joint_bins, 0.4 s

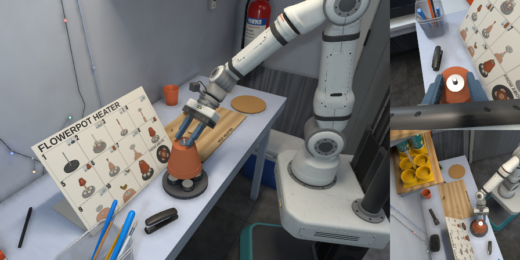R joints 7 2 134 75 42 63, 498 94 989, 46 59 -66, 79 -61 0, 40. Torso joints 410. Camera 366 763 1500, 12 -81 -57, -99 -15 0

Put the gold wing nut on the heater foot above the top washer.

156 121 126 100 146 136 94 128
